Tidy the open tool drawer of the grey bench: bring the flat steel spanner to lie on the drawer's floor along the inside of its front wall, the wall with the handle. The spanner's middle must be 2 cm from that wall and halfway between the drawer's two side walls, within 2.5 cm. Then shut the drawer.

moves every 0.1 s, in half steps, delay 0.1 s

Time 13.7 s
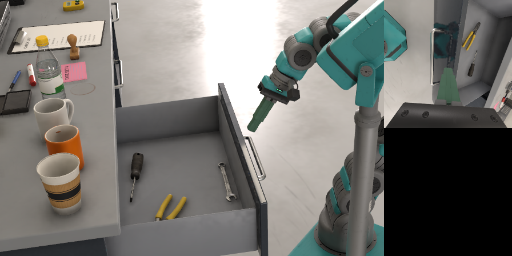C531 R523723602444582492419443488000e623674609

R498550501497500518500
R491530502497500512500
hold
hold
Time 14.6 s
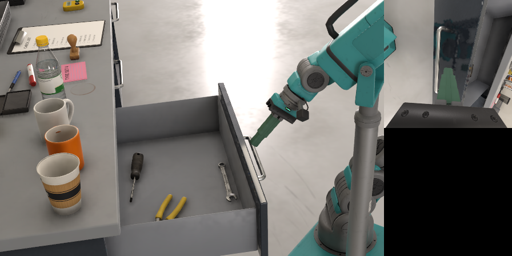C531 R523730602436576491424435489000e628679610

hold
hold
hold
R484502500
R469504498
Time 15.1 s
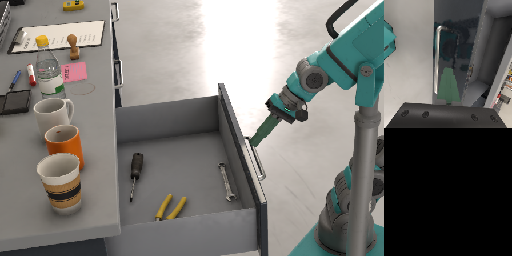C531 R523730602436576491424436489000e628679610

R463506498
R459502497499500502500
R443502495498500506500e458492503
R429502493500500508500e448490502
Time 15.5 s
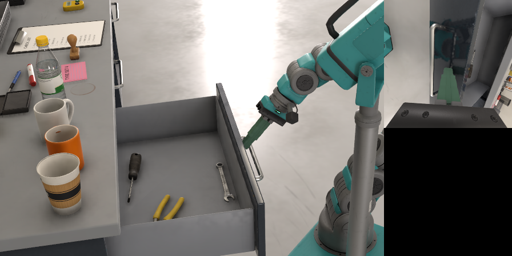C531 R514731601436576491425435489000e618676609

R414500489499500510500e434488499
R400498488499500512500
R393498488498500514500
R392498487498500514500
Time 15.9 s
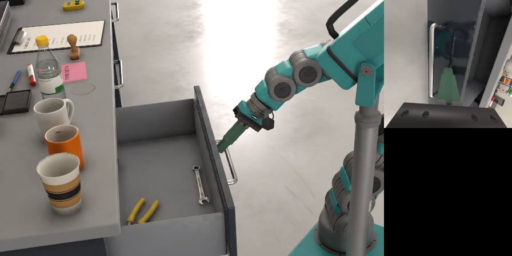C531 R494731598431571490429430490000e600674608

R390498487496500514500
R390498487496500515500
R390496487498502516500
R392496487498502514500
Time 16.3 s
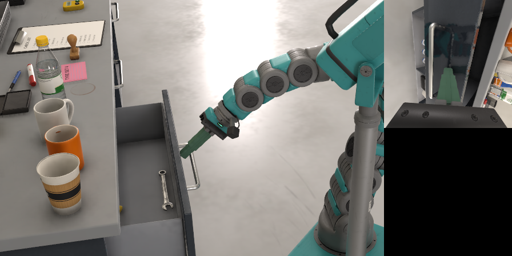C531 R470732595424564489436423491000e580673606

R393498488498500514500
R397498489498500514500
R409496490499500510500
R421496493
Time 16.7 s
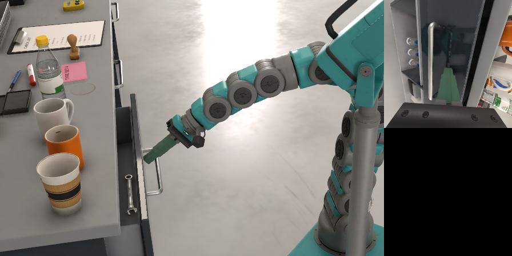C531 R446732591419558489443418492000e560675604

R441496495
R459496497
R473496499
R484496500
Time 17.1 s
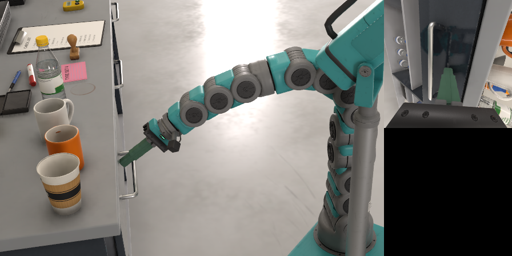C531 R434732590418557489444418492000e550676603

R487496501
R490496499
R494498500
hold
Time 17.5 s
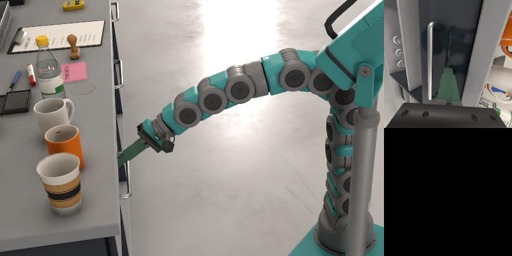C531 R431731590418556489444417492000e548676602

hold
hold
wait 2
R504496499
hold
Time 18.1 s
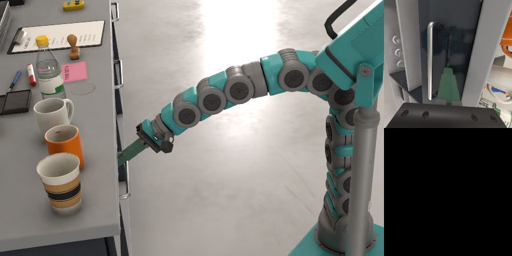C531 R431731590418556489444417492000e548676602

hold
hold
R514490502
R530480504500500500540
R548468507500500500540
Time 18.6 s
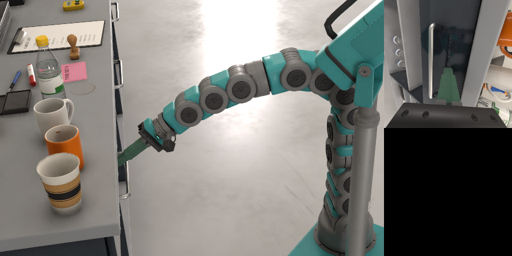C531 R434729590418556489444417492000e551675603

R562462508500500500540
R576464510500500500540
R582470512499500498540
R580472511499500498540e579490515
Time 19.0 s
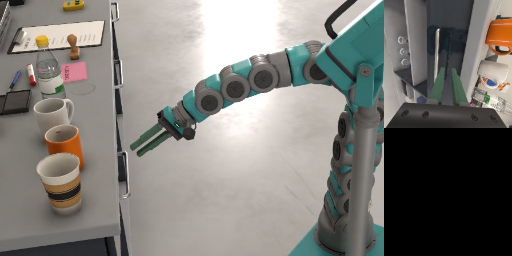C531 R450722592417555489445417493024e568672605

R572474509501500498540
R558478509501500498540
R540488507501500498538
R522496504
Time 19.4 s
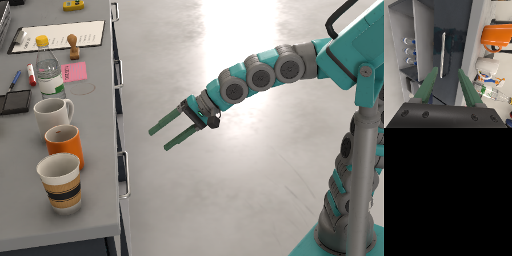C531 R462717593417555489445417493060e581671607

hold
hold
hold
hold
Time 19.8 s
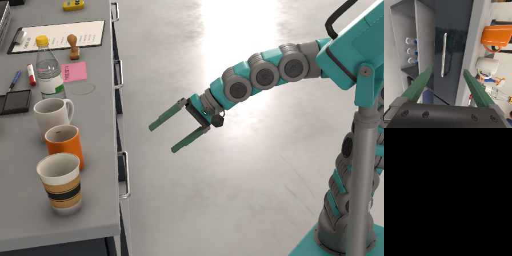C531 R463717594418556489445417492080e582671607

hold
hold
R499500504
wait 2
R502498501
hold
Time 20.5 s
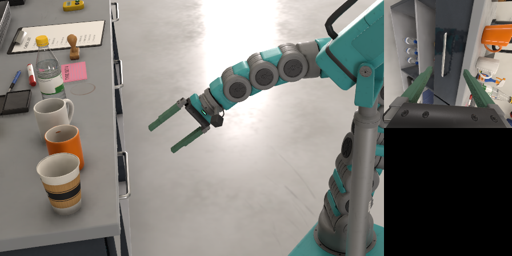C531 R463717594418556489445417492080e581671607

hold
hold
hold
hold
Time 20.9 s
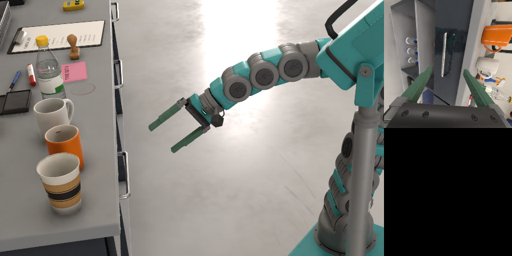C531 R463717594418556489445417492080e581671607

hold
hold
hold
hold
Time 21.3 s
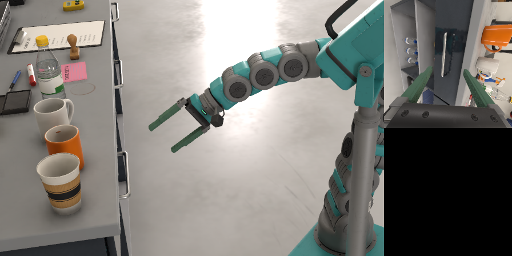C531 R463717594418556489445417492080e581671607

done
